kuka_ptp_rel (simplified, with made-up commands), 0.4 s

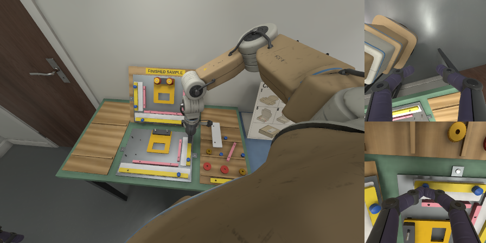R joints 87 37 -119 104 -59 -10 15, 340 -281 46, 0 0 -100, -76 65 0, 0, tips 0 -7 145, 0 3 142. L joints 104 47 -117 128 -71 -3 21, 295 302 149, 0 1 -100, 83 55 0, 37, tips 0 27 146, 0 -27 146. Torso joints 591. Base. Head -36 52. Camera 74 -42 634, 50 -36 -79, -59 -81 0

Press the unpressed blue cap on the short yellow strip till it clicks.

R: PTP_REL {A1 2.85, A2 1.27, A3 1.14, A4 3.86, A5 -2.89, A6 0.77, A7 2.46}
R: SET_thumb({thumb_x 0.0, thumb_y -26.9, thumb_z 15.6})
R: SET_index({index_x 0.0, index_y 33.6, index_z 23.0})
L: PTP_REL {A1 0.06, A2 0.32, A3 -0.04, A4 0.66, A5 -0.04, A6 -0.30, A7 0.30}
L: GRIP(37.4)
